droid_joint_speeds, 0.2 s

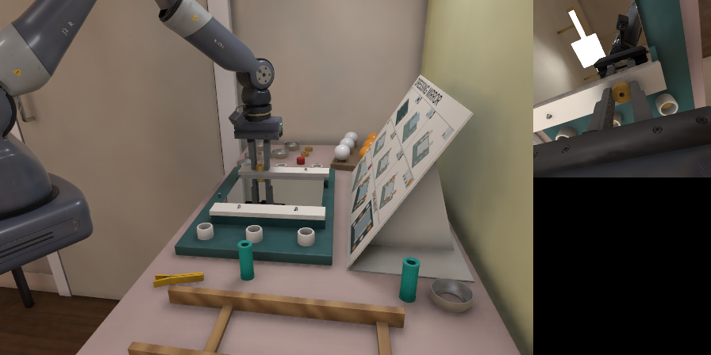R joints 16 55 74 0 51 -42, 565 -143 64, 0 0 -100, -44 90 0, 23. Torso joints 535. Base. Camera -58 -734 375, 68 63 -37, 66 -75 -5

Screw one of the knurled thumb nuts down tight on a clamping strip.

[0.00, 0.00, 0.00, 0.00, 0.00, 2.09, 1.00, 0.000, 0.000, 0.000, 0.00]
